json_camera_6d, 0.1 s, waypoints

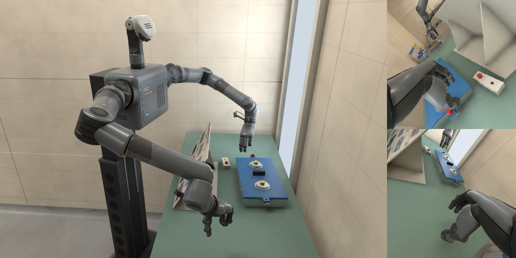R 78 327 917, 1 91 41, 72 -29 63, 58, tips 16 9 123, 27 83 125, 6 84 124, -13 40 66. L 272 101 1482, -2 95 33, 28 -31 91, 39, tips 16 -19 123, 26 -75 124, 6 -75 124, -13 -41 67. Base. Camera 810, -1 -91 -40
{"right": {"position": [0.078, 0.327, 0.917], "rotation": [-0.692, -0.288, 0.661, 0.721, -0.293, 0.628], "gripper": 0.058, "thumb": [0.016, 0.009, 0.123], "index": [0.027, 0.083, 0.125], "middle": [0.006, 0.084, 0.124], "ring": [-0.013, 0.040, 0.066]}, "left": {"position": [0.272, 0.101, 1.482], "rotation": [-0.960, -0.108, 0.259, 0.280, -0.308, 0.909], "gripper": 0.039, "thumb": [0.016, -0.019, 0.123], "index": [0.026, -0.075, 0.124], "middle": [0.006, -0.075, 0.124], "ring": [-0.013, -0.041, 0.067]}, "base": [0.000, 0.000, 0.000]}

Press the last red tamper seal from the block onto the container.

{"right": {"position": [0.078, 0.327, 0.917], "rotation": [-0.690, -0.291, 0.663, 0.724, -0.286, 0.628], "gripper": 0.058, "thumb": [0.016, 0.009, 0.123], "index": [0.027, 0.084, 0.125], "middle": [0.006, 0.083, 0.124], "ring": [-0.013, 0.040, 0.065]}, "left": {"position": [0.199, 0.130, 1.482], "rotation": [-0.750, -0.259, 0.608, 0.660, -0.235, 0.714], "gripper": 0.040, "thumb": [0.017, -0.018, 0.123], "index": [0.026, -0.076, 0.124], "middle": [0.006, -0.075, 0.124], "ring": [-0.013, -0.040, 0.067]}, "base": [0.000, 0.000, 0.000]}
